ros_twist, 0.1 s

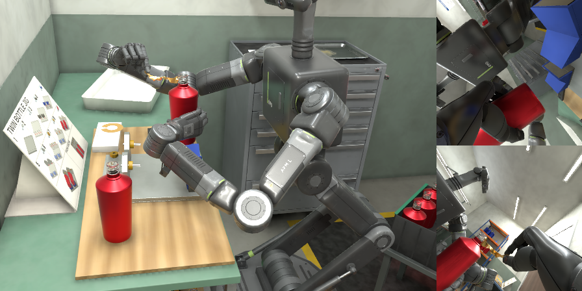R 479 -72 347, -31 85 -42, -32 32 89, 0, tips 14 40 125, 16 54 126, 6 44 68, -10 41 61, -21 40 55. L 367 -24 202, 4 -99 -9, 100 4 2, 70, tips 16 0 125, 21 -85 126, 4 -85 126, -12 -86 122, -27 -87 109. Base. Camera 554 1194 762, -21 -86 -46, -98 21 5

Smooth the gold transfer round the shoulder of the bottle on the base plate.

right_twist: {linear: {x: 0.004, y: 0.001, z: 0.000}, angular: {x: 0.00, y: 0.00, z: 0.00}}
right_gripper: {position: 0.000}
right_thumb: {thumb_x: 0.000, thumb_y: 0.000, thumb_z: 0.000}
right_index: {index_x: 0.000, index_y: 0.000, index_z: 0.000}
right_middle: {middle_x: 0.000, middle_y: 0.000, middle_z: 0.000}
right_ring: {ring_x: 0.000, ring_y: 0.000, ring_z: 0.000}
right_little: {little_x: 0.000, little_y: 0.000, little_z: 0.000}
left_twist: {linear: {x: 0.000, y: 0.000, z: 0.000}, angular: {x: 0.00, y: 0.00, z: 0.00}}
left_gripper: {position: 0.055}
left_thumb: {thumb_x: 0.000, thumb_y: 0.000, thumb_z: 0.000}
left_index: {index_x: 0.000, index_y: 0.000, index_z: 0.000}
left_middle: {middle_x: 0.000, middle_y: 0.000, middle_z: 0.000}
left_ring: {ring_x: 0.000, ring_y: 0.000, ring_z: 0.000}
left_little: {little_x: 0.000, little_y: 0.000, little_z: 0.000}
cmd_vel: {linear: {x: 0.000, y: 0.000}, angular: {z: 0.00}}
